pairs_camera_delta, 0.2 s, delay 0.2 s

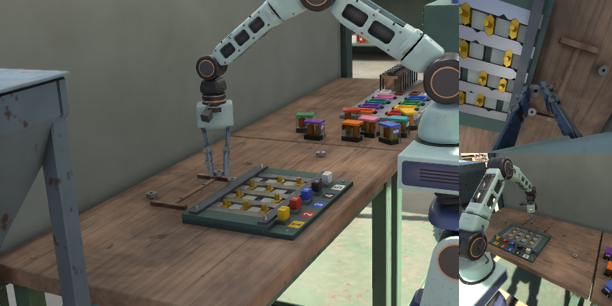R -30 40 1909, 6 96 29, -100 6 -1, 27. Base. Camera 1539, -6 -96 -28

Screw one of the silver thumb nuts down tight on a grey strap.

position x=+39 y=+22 z=-95 rotation rx=-1.7 ry=-21.2 rz=-6.8 grip=-26
